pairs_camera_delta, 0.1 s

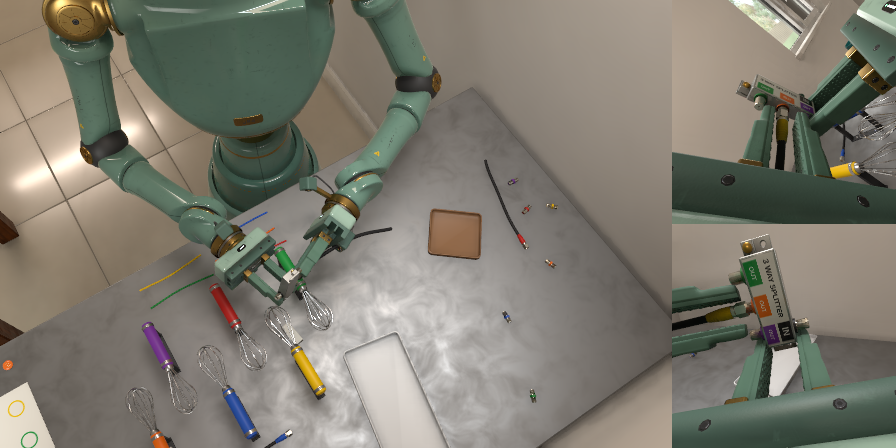R -94 121 1162, 74 62 -26, -66 60 -46, 25. L -60 82 1144, -50 76 -42, -38 24 89, 19. Base. Camera 1337, 0 -40 -92

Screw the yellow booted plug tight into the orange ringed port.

R: position x=-1 y=+0 z=+0 rotation rx=+0.0 ry=+0.0 rz=+0.0 grip=-25 | L: position x=+2 y=-5 z=-1 rotation rx=+14.7 ry=-12.2 rz=+6.7 grip=+7
